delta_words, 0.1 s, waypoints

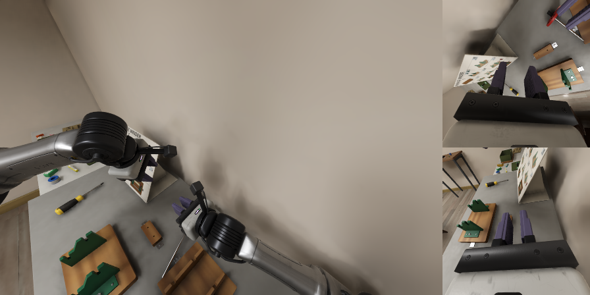R -124 414 253, -78 25 57, 59 0 81, 17. L -215 312 303, 5 92 39, -7 39 -92, 36. Base. Head 29 37. Camera 653, 0 60 80, 100 0 0

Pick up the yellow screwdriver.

R down 1 tipaway 0 L left 45 down 24 away 13 tipnear 4 ccw 23 tipright 6 open 1 B500500500
